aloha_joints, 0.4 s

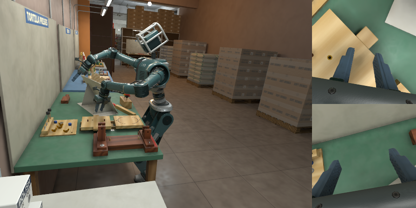R joints 111 22 -111 83 -108 62 71, 642 -94 1068, 65 -2 -76, -4 -100 0, 82. L joints 74 57 -85 113 -104 65 0, 461 184 900, 23 -27 -93, -83 -55 -4, 33. Torso joints 397. Base. Camera 505 1602 1387, -30 -91 -29, -95 29 8
[1.292, 0.991, -1.487, 1.966, -1.811, 1.130, -0.006, 0.30, 1.934, 0.379, -1.934, 1.457, -1.877, 1.088, 1.247, 0.74, 0.397, 0.000, 0.000, 0.000]

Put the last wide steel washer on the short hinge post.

[1.299, 0.789, -1.486, 1.677, -2.047, 1.100, 0.504, 0.30, 1.934, 0.379, -1.934, 1.457, -1.877, 1.087, 1.247, 0.74, 0.397, 0.000, 0.000, 0.000]
